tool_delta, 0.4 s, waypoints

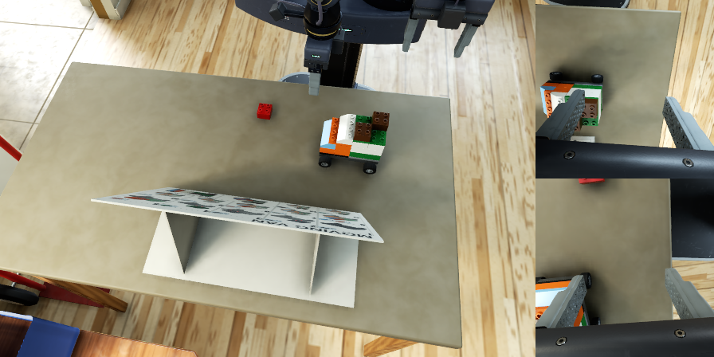R 73 650 595, 0 100 0, 22 0 98, 80. L 270 530 541, 0 100 0, 98 0 -22, 80. Base. Camera 773, -5 88 47, 100 5 0

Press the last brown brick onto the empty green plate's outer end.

R549498446500499500500 L500500500500500502500 B500500500
